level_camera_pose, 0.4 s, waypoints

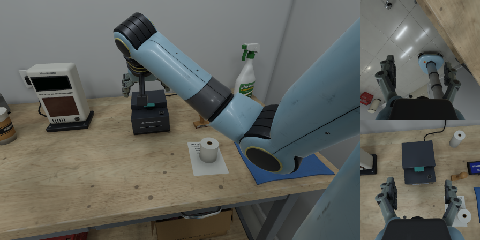R -103 242 534, -8 78 63, 99 -1 13, 104. L -582 201 31, 0 100 0, 58 0 81, 104. Camera 428, 0 55 83, 100 0 0
R474560383492578563599499513104 L354550258500600500558500581104

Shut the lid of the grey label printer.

R474558383494580560599498514104 L355550258
